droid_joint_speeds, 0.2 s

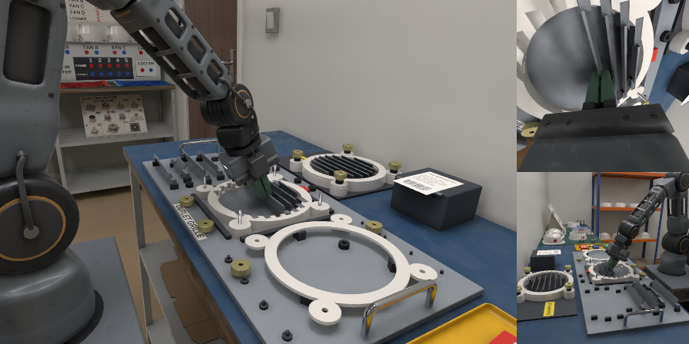R joints -17 6 129 -17 23 -59, 454 98 846, 40 0 -92, 92 0 40, 2. Torso joints 361. Base. Camera 132 -475 1129, 45 82 -35, 88 -47 3

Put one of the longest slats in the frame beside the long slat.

[0.00, 0.04, 0.02, -0.04, -0.06, 0.04, 1.00, 0.000, 0.000, 0.000, 0.00]
